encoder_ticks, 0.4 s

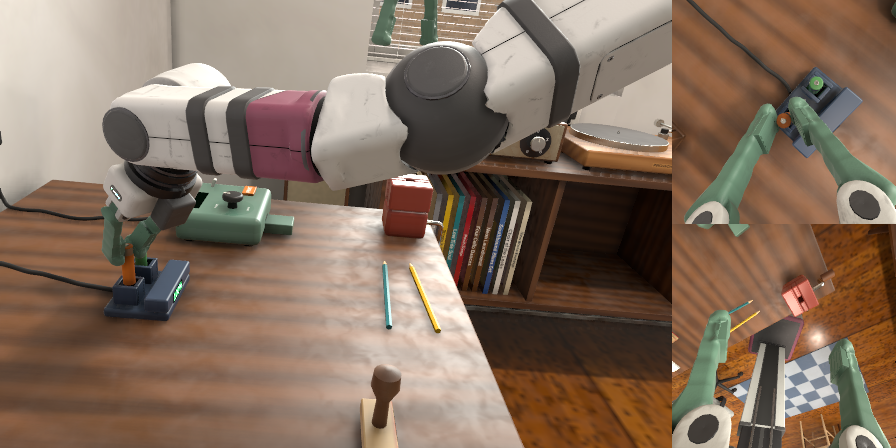R joints 87 -6 36 -164 115 -149, 525 59 1071, 0 0 -100, 0 -100 0, 100. L joints 28 46 45 -130 53 -17, 553 487 831, 50 11 -86, 17 -98 -2, 12. Torso joints 771. Camera 26 713 1111, 62 -68 -39, -70 -70 10
3035,1985,2456,184,3357,347,100,2362,2573,2557,564,2654,1858,12,771

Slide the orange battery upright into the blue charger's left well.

3034,1985,2457,184,3357,347,100,2366,2562,2525,567,2631,1838,0,771
